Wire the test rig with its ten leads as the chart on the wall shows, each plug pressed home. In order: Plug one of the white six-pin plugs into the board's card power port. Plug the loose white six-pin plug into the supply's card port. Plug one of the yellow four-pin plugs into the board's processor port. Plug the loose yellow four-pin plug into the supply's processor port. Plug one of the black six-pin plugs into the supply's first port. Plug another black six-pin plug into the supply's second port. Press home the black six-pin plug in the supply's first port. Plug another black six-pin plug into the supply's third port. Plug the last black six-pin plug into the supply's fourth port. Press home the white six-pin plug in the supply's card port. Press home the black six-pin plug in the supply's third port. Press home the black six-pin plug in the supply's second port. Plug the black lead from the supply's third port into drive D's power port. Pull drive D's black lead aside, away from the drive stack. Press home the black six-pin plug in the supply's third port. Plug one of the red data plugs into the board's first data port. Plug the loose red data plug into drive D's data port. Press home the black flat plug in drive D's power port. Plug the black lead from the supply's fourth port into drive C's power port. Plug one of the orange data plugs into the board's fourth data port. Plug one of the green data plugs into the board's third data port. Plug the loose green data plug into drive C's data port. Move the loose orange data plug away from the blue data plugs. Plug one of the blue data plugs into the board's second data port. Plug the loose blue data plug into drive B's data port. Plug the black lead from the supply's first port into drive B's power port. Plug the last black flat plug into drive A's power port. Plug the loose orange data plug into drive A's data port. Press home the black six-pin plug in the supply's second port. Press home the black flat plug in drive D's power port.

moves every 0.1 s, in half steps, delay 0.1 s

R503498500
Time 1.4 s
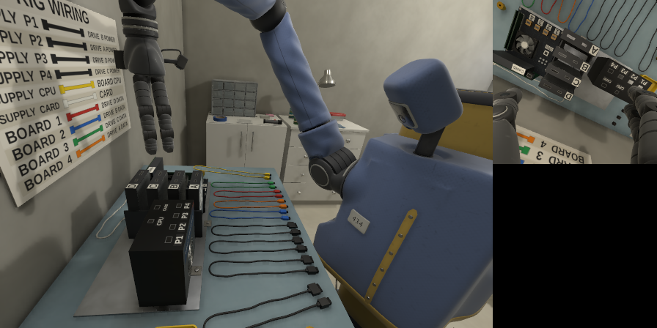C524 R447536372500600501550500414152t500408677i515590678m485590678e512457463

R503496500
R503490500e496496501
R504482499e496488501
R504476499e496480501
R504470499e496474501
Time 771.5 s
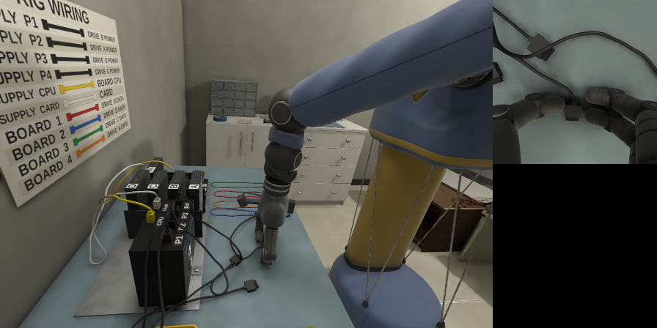C524 R516607363495600500503500600025t500475658i515522659m485524658e600464315

Rt500503501i500496501m500497502
Rt500503501i500496501m500497502
Rt500504500i500495500m500497501
Ri500495500m500497501
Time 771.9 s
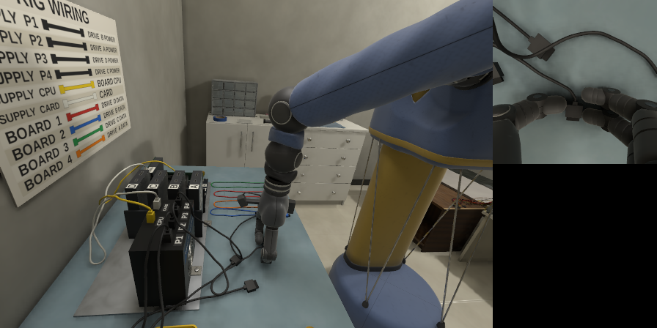C524 R516607363495600500503500600019t500478658i515517660m485521659e600464315

Rt500498500i500495500m500501501
Ri500495501
Rt500498501i500495501m500502502
hold
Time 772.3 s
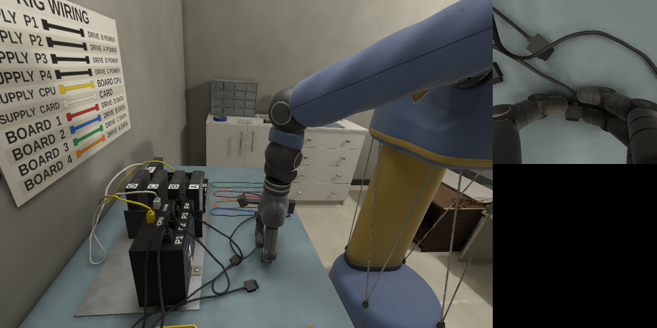C524 R516607363495600500503500600015t500478657i515511659m485520658e600464315

Rt500502501i500501500m500501502
Rt500504500i500500499m500499501
Ri500499499
hold
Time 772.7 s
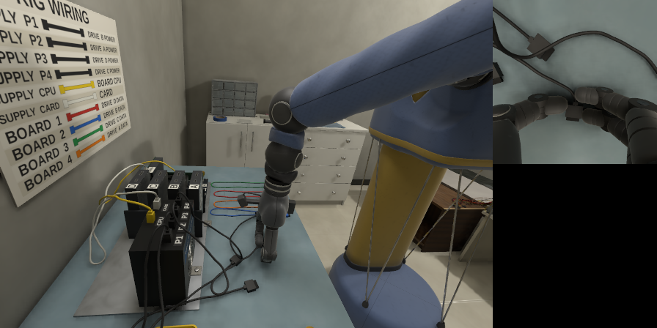C524 R516607363495600500503500600013t500479657i515509659m485521658e600464315

hold
Rt500505498i500496498m500496500
Rt500510495i500492496m500492498
Rt500513494i500490495m500489497
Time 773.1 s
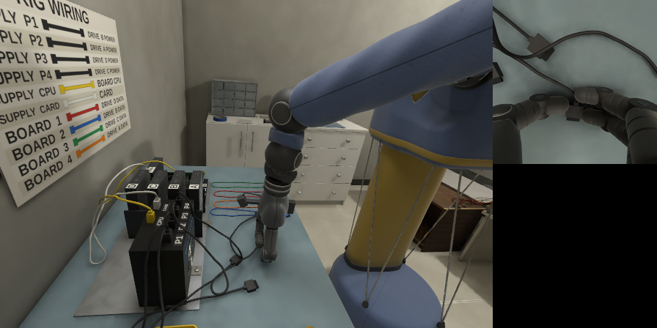C524 R516607363495600500503500600011t500481657i515509659m485520658e600464315

Ri500490495
Rm500489497
Rt500511495
hold
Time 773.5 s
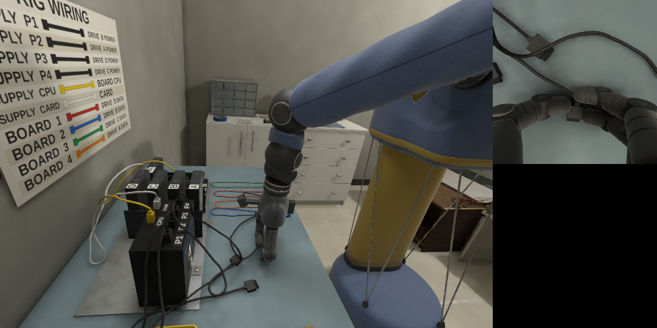C524 R516607363495600500503500600008t500483656i515508659m485520658e600464315

hold
hold
R503500500
R503492500
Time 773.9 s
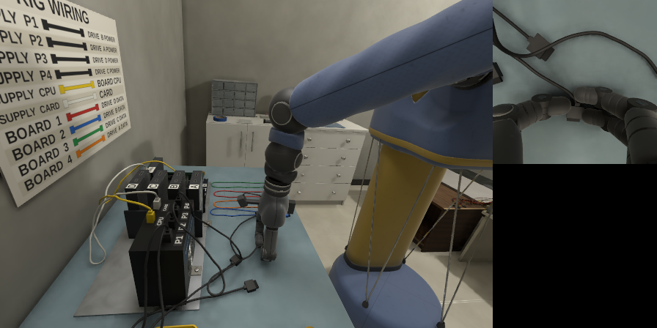C524 R516607363495600500503500600008t500483656i515508659m485520658e600464315

R501482501e497488503
R500472503
R499460504i500488493m500488496
R497456503t500508497i500489493
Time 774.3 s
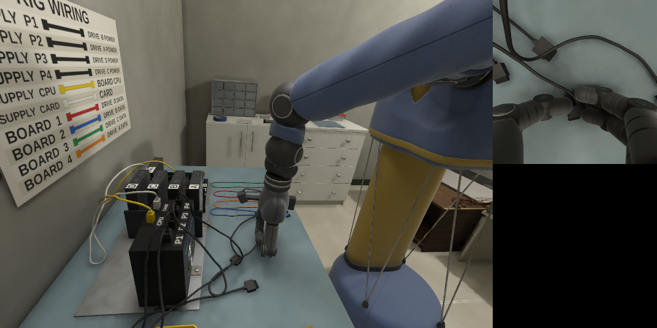C524 R516603363495600500503500600006t500486655i515509661m485520660e600461315

R499470501t500508498m500489495
Rt500507498i500490493m500490495
Rt500506499i500490494
Rt500505499i500491494m500491496
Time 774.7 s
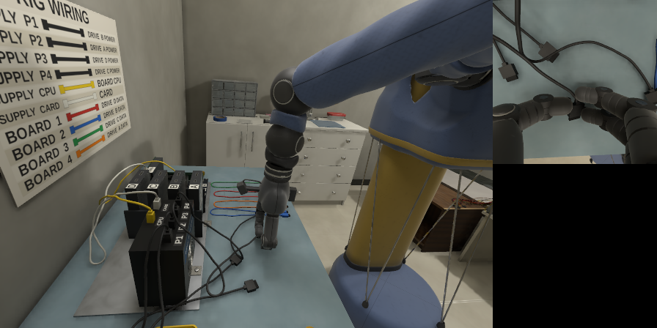C524 R515598363495600500503500600006t500485655i515509662m485520661e601457316

Rm500492496
Rt500504499i500492494
R503494503500500503500t500503500i500492495m500493497
R501474504503504514500
